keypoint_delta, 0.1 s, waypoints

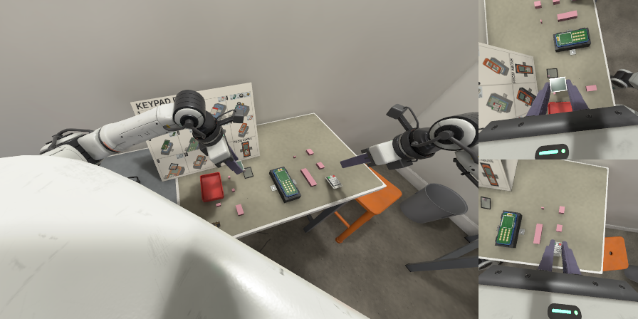R 368 430 322, -13 91 40, 95 0 30, 18. L -10 435 319, 35 92 14, 29 4 -96, 41. Base. Head 28 52. Camera 558, 0 79 62, 100 0 0

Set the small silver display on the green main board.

R500499500500501500500501500 L607526501506496504509498496 B500500500 E498500
